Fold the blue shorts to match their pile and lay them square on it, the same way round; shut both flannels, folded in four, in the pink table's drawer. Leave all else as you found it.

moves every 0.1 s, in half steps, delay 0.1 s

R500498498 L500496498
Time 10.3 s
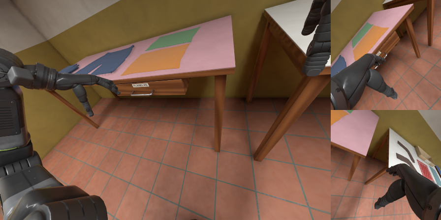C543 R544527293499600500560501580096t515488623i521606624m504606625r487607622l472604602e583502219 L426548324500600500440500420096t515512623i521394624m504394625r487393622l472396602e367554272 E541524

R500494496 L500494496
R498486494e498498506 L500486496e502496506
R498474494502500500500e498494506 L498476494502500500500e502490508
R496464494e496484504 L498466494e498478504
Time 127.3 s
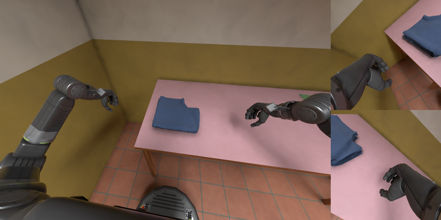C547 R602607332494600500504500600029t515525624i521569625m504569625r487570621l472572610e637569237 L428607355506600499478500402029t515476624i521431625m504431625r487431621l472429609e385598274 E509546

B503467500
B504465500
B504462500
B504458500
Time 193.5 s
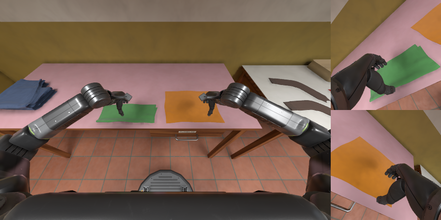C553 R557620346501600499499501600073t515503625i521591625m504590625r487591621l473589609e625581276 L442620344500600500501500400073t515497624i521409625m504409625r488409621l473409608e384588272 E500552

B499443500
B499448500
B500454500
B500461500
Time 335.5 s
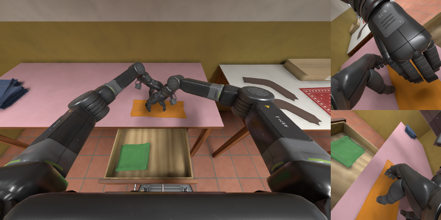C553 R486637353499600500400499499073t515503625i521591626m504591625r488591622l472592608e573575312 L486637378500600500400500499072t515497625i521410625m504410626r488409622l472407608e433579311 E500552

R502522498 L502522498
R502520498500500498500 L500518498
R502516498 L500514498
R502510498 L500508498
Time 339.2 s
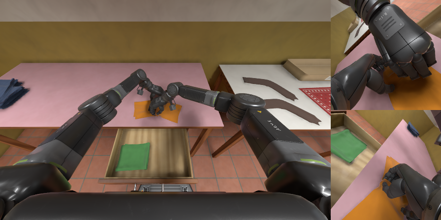C553 R486646353500600500400500499003t517546618i521563624m504564623r488568622l472570609e571580311 L487646378500600500400500499057t515491624i521418625m504419626r488420622l473422609e439582311 E500552

R502506496t502514494i500484495m500492499r500493499l500493500 Lt500495500i500505500m500505500r500505500l500505500
Rt502516492i499483494m500492498r500494499l500494500 Lt499495500i500505500m500505500r500505500l500505500
R504508496t502517492i499483494m500492498r500495500l500496500 Lt499495500i500505500m500506500r500505500l500505500
Rt502518491i499482494m501492498r500496500l500497500 Lt499495500i500505500m500506500r500505500l500505500
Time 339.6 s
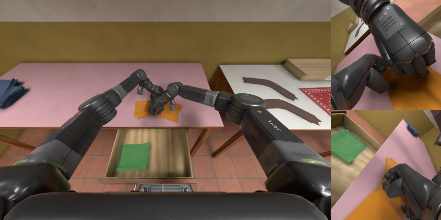C553 R486646353500600500400500499000t517546619i521562624m504560624r488560621l472562609e571580312 L487646379500600500400500499047t516486624i521423625m504425626r488426622l473429609e439582311 E500552

R504508498l500498500 Lt499495500i500505500m500506500r500505500l500505500
Rt502519490i499480493m501491497r500497500l500497500 L498506498t499495500i500504500m500506500r500505500l500505500
Rt502520490m500490497l500497500 Lt499495500i500504500m500506500r500505500l500505500
R504508496r500498500 Lt499495500i500504500m500506500r500505500l500505500
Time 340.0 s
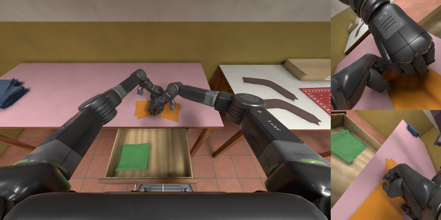C553 R486646353499600500400499499000t516546619i520561625m504559625r488556622l472558609e571580312 L487646379500600500400500498035t516481624i521429625m504433626r488434622l472436609e439582311 E500552

Rt503521489i500479492m500490496r500498500l500498500 L498504498t499495500i500504500m500506499r500505500l500505500
R504508498r500498500 Lt499495500i500504500m500506499r500505500l500505500
Rt503522489m501490496 Lt499494500i500504500m500505500r500505500l500505500
R504508496l500499500 Lt499494500i500504500m500504500r500505500l500505500
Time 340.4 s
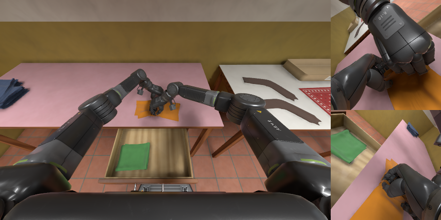C553 R486646353499600500400499499000t518546620i522561625m504558625r488554622l472556609e571580312 L487646379500600500400500499024t516476624i521433625m504440625r488440622l472442609e439582311 E500552

Rt502522488i498478491m501490496r500499500 Lt499494500i500504500m500505500r500505500l500505500
R504506494t502523488r500498500l500498500 Lt499494500i500504500m500505500r500505500l500505500
Lt499494500i500504500m500505500r500505500l501505500
R504508496i497477491 Lt499493500i500505500m500505500r500505500l501505500
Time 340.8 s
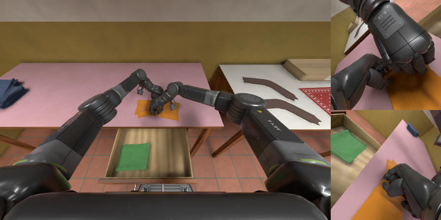C553 R486646353500600500400500499000t518546620i523561626m504557625r488553622l472554609e571580312 L487646379500600500400500499014t516471625i521437625m504446625r488446622l472448609e439582311 E500552

Rt502523487m500489495 Lt499493500i500505500m500505500r500506500
Rr500499500l500499500 Lt499493500i499505500m500505500r500506500
R504506498t504524487i502476491 Lt499493500i499505500m500505500
Rr500499500 Lt499497499i500506500
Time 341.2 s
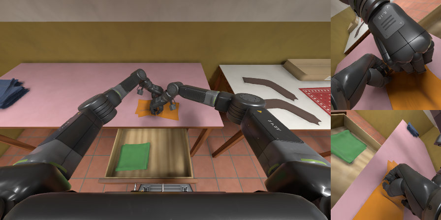C553 R486646353500600500400500499000t516546620i519561626m503556625r488552622l472553609e571580312 L487646379500600500400500499005t516466626i521442626m503450626r488452622l473451609e439582311 E500552

Ri500476490m502489495 Li500507500
R502508496t502525486i495477490r500499500l500499500 L500504496i500508499
Rr500499500 L498504496i500509498
Lt500484496i499508497m501504498
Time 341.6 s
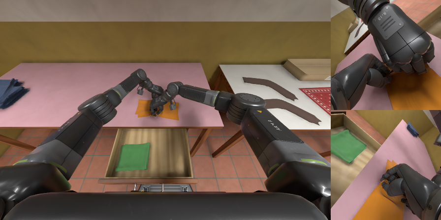C553 R486646353500600500400500499000t516547620i523559626m504556625r488551622l472553609e571580312 L487646378500600500400500499003t516468625i521447626m503452626r488453622l473451609e438582311 E500552

Lt502471489i498514493m501508495
L498506498t504459480i498520490m502512493
R502506496 Lt505458479i499520490
hold
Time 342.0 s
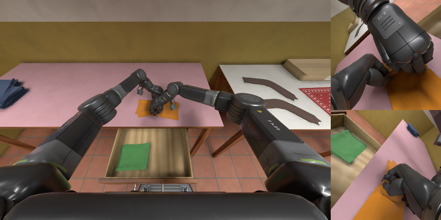C553 R486646353500600500400500499000t516547620i522559626m503556625r488551622l472552609e571580312 L487646379500600500400500499000t516465625i520448626m502452626r488453622l473451609e438582311 E500552

L498504498i499522489
L498504498
Lt504460479
Li498523489
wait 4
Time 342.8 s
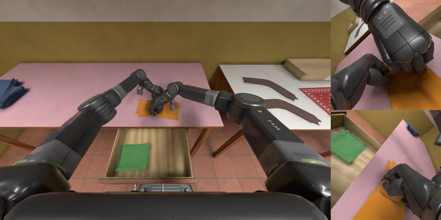C553 R486646353500600500400500499000t516547620i522559626m503556625r488551622l472552609e571580312 L487646379500600500400500498000t517464625i522447626m502452626r488453622l473451609e438582311 E500552

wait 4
R502508498
hold
hold
R504506496
L500506498
hold
Rm501489495r500499500
R502508498
L498504498
Ri498476490l500499500
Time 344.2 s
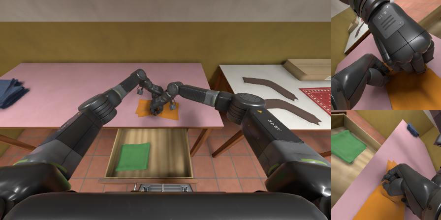C553 R486646353500600500400500499000t516547620i522559626m503556625r488550622l472552609e571580312 L487646379500600500400500499000t517464625i522447626m502452626r488453622l473451609e439582311 E500552

R502506498
hold
Rt505525486
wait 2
R504504496 L498500496
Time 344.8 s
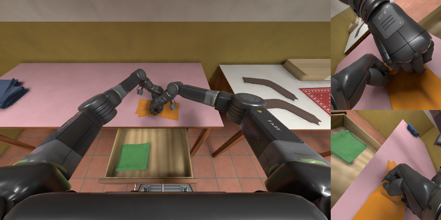C553 R486646353500600500400500499000t515547621i519560626m502555625r488550622l472551609e571580312 L487646379500600500400500499000t517464625i522447626m502452626r488453622l473451609e439582311 E500552

R502498496m502489495 L498496496
R502492498r500499500 L498490498
R502484496i501475489 L500482498
R502476496 L500474498
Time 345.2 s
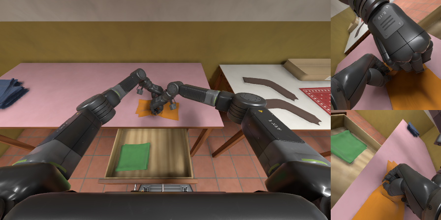C553 R487644353500600500400500499000t515547621i519560626m502555625r488549622l472551609e571579311 L487644378500600500400500499000t517464625i522447626m502452626r488453622l473451609e437582310 E500552

R500472496l500499500 L500470496
R500470498 L498468496
R500470496i497475489 L500470496
R502474498 L500474498
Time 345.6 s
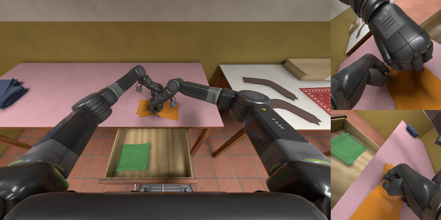C553 R487638352500600500400500499000t516547621i521560627m502555625r488549622l472551609e573576312 L487638378500600500400500499000t517464625i522447626m502452626r488453622l473451609e434580310 E500552

R502478498 L500476498
R500482498 L500482498
R500486496 L500486498
R500492496 L500492498
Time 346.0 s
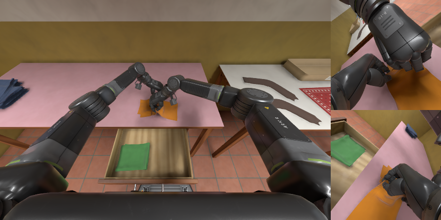C553 R487635352500600500400500499000t515547621i521560627m502555625r488549622l472551609e573575312 L486635378500600500400500499000t517464625i522447626m502452626r488453622l473451609e432579311 E500552

R500496498
hold
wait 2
R500492498 L500492498
R500486496 L500484496
